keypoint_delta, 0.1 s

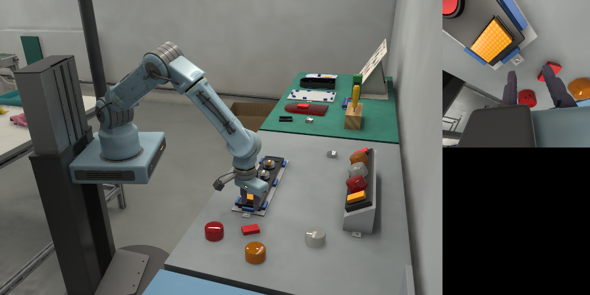R 49 661 1018, 1 100 0, 67 -1 -74, 40. Base. Camera 719, -2 42 91, 100 4 0

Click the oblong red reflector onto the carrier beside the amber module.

R502500479504500510494500491 B500500500
